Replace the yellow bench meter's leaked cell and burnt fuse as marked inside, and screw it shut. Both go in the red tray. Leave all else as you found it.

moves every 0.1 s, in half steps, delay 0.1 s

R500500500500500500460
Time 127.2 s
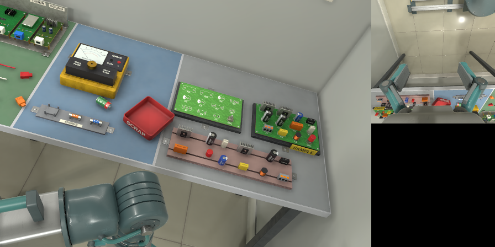C549 R515672309500600500401500516096e491618301

R498500510500500500460
R493498525500502500460
R486496553500508500460
R478494583500518500460
R471494608500530500500
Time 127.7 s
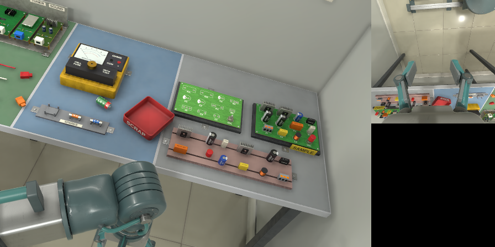C549 R513672314500600500402500518063e490618305

R467496620500544500500
R466496626500554500500
R466496626501558501500
R466496626501558501500
R465496627503558500500
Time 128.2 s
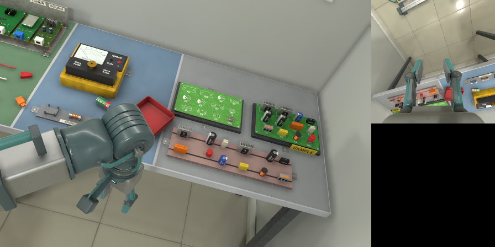C549 R506671341500600499414500551043e485617326

R466496629501558499500
R466498629501560499500
R468498627501560501500
R466500626501560501500
R466500626501558501500
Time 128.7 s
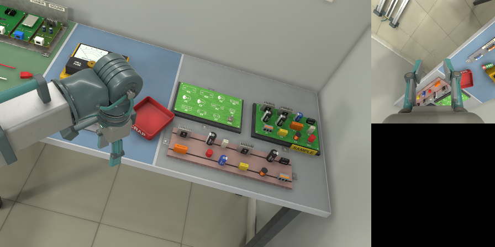C549 R499670369500600500445500583043e480616351

R466500626500558500500
R466500626500560500500
R468502627501560499500
R466504629503560500500
R465504627503558500500
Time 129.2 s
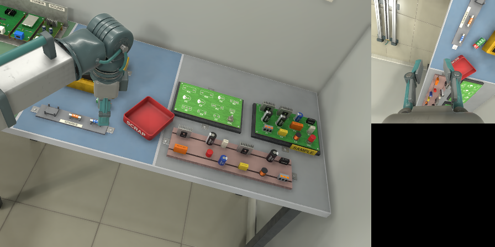C549 R491670397500600499487501599043e476616376

R466506626501558501500
R466508626500558500500
R468510627500560500500
R465512627500560500500
R466514626501560501500
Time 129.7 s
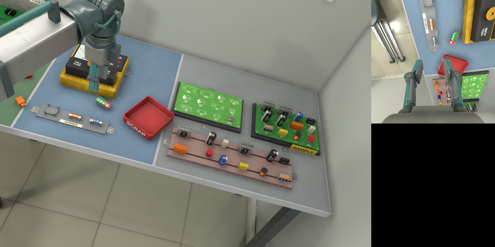C549 R484672425500600499531501595043e471617402

R466516626503558500500
R468520625503558500500
R466526623500558500500
R470538618500552500500
R470550609500544500500
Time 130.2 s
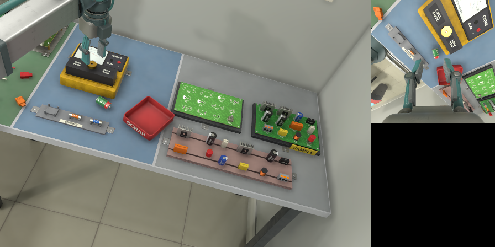C549 R477676452500600499569500572043e466620428

R478554585501530499500
R485550555
R493536525501506501500
R497518508501502501500
hold
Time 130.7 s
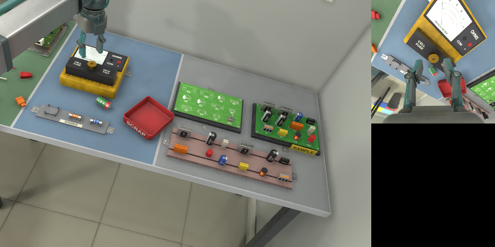C549 R473686467500600500580500559043e462629444

hold
R500502497
R505514493
R510528488500498500500
R510544488
R506550492
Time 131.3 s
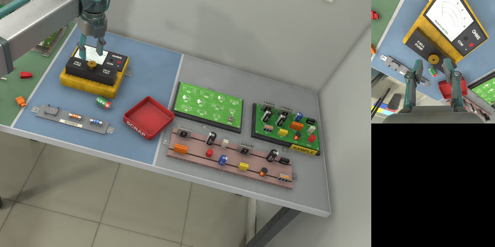C549 R473689466500600500580500559043e463632443

R503544497
R501532499
R501518499
R500508500
hold
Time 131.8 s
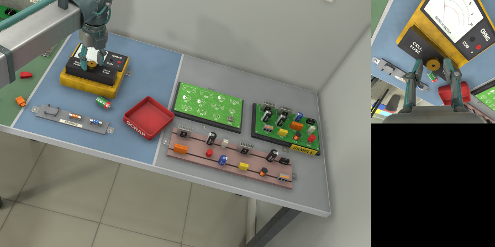C549 R474697465500600500580500560043e463639442

R500500500500500500474
R500500500
hold
hold
hold
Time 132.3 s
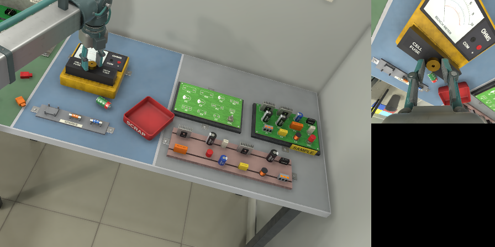C549 R474698465500600500580500560029e464640442

hold
hold
hold
R500500500500474500500
R500500500500444500500
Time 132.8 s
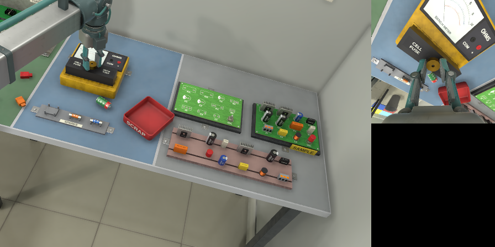C549 R474698465500600500580500560027e464639442

R500500500500408500500
R500500500500384500500
R500500500500372500500
R500498500500366500500
R499498499500366500500
